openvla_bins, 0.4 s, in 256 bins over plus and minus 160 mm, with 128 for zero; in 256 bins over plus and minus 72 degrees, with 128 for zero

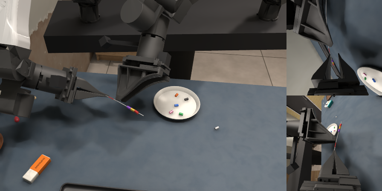R -92 -1 651, 85 23 48, -27 96 3, 0. L -50 2 645, -22 97 -8, 39 17 90, 24. Camera 525, 1 -72 -70

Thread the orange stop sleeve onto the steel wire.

128 128 128 128 128 128 0 159 145 108 127 120 127 81
